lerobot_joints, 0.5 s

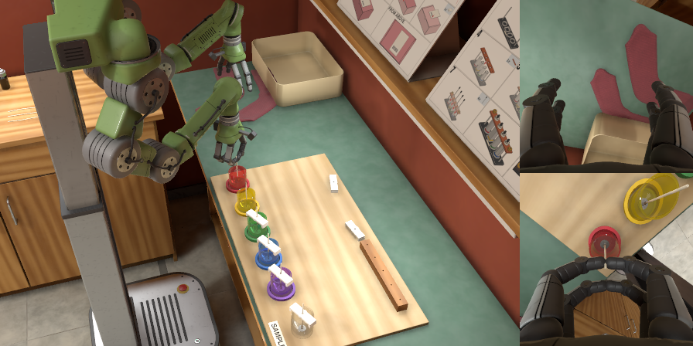R joints -36 -40 76 71 126 140 -63, 339 -12 109, -2 -2 -100, -71 -71 3, 0, tips 19 -7 130, 18 6 130, -18 6 130, -18 -6 130. L joints 22 -22 82 52 122 145 25, 452 347 167, 0 0 -100, -26 97 0, 126, tips 18 74 147, 18 -74 146, -18 -74 147, -18 74 147. Torso joints 822. Base. Camera 8 -1431 1301, 22 73 -65, 95 -30 -2
{"right_j1.pos": -36.1, "right_j2.pos": -39.7, "right_j3.pos": 76.3, "right_j4.pos": 70.6, "right_j5.pos": 125.7, "right_j6.pos": 139.7, "right_j7.pos": -62.8, "right_grip.pos": 0, "right_thumb_x.pos": 19.1, "right_thumb_y.pos": -7.3, "right_thumb_z.pos": 130.2, "right_index_x.pos": 18.4, "right_index_y.pos": 6.4, "right_index_z.pos": 129.6, "right_middle_x.pos": -18.4, "right_middle_y.pos": 5.6, "right_middle_z.pos": 129.5, "right_ring_x.pos": -18.4, "right_ring_y.pos": -6.0, "right_ring_z.pos": 129.6, "left_j1.pos": 21.9, "left_j2.pos": -22.0, "left_j3.pos": 82.1, "left_j4.pos": 51.6, "left_j5.pos": 122.1, "left_j6.pos": 145.2, "left_j7.pos": 25.3, "left_grip.pos": 100, "left_thumb_x.pos": 18.1, "left_thumb_y.pos": 73.9, "left_thumb_z.pos": 146.6, "left_index_x.pos": 18.4, "left_index_y.pos": -74.3, "left_index_z.pos": 146.4, "left_middle_x.pos": -18.4, "left_middle_y.pos": -74.3, "left_middle_z.pos": 146.6, "left_ring_x.pos": -18.4, "left_ring_y.pos": 74.2, "left_ring_z.pos": 146.8, "t1.pos": 821.9, "forward.pos": 0.0, "left.pos": 0.0, "turn_left.pos": 0.0}

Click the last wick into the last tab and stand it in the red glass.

{"right_j1.pos": -36.0, "right_j2.pos": -38.6, "right_j3.pos": 72.9, "right_j4.pos": 71.5, "right_j5.pos": 128.0, "right_j6.pos": 136.7, "right_j7.pos": -60.7, "right_grip.pos": 2, "right_thumb_x.pos": 18.9, "right_thumb_y.pos": -10.2, "right_thumb_z.pos": 130.2, "right_index_x.pos": 18.4, "right_index_y.pos": 8.9, "right_index_z.pos": 129.9, "right_middle_x.pos": -18.4, "right_middle_y.pos": 8.1, "right_middle_z.pos": 129.8, "right_ring_x.pos": -18.4, "right_ring_y.pos": -8.4, "right_ring_z.pos": 129.9, "left_j1.pos": 21.9, "left_j2.pos": -22.0, "left_j3.pos": 82.1, "left_j4.pos": 51.6, "left_j5.pos": 122.1, "left_j6.pos": 145.2, "left_j7.pos": 25.3, "left_grip.pos": 100, "left_thumb_x.pos": 18.1, "left_thumb_y.pos": 74.0, "left_thumb_z.pos": 146.6, "left_index_x.pos": 18.4, "left_index_y.pos": -74.2, "left_index_z.pos": 146.4, "left_middle_x.pos": -18.4, "left_middle_y.pos": -73.8, "left_middle_z.pos": 146.6, "left_ring_x.pos": -18.4, "left_ring_y.pos": 74.2, "left_ring_z.pos": 146.8, "t1.pos": 821.9, "forward.pos": 0.0, "left.pos": -0.2, "turn_left.pos": 0.0}
